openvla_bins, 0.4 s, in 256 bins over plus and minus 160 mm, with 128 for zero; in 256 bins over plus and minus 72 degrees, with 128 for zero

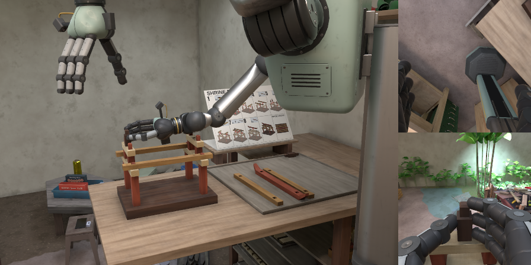R -234 10 1252, -95 21 -25, -30 -30 91, 14, tips 0 -17 144, 23 12 146, 0 15 146, -23 14 146. L -208 -105 754, 3 97 24, 48 -23 85, 126, tips 0 76 145, 23 -74 147, 0 -74 147, -23 -74 147. Base. Camera 559, -3 -97 -24

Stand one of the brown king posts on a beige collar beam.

128 129 129 128 128 128 33 128 116 133 128 134 130 128 139 132 128 135 130 128 128 128 128 128 128 255 128 128 128 128 128 128 128 128 128 128 128 128 128 128 128
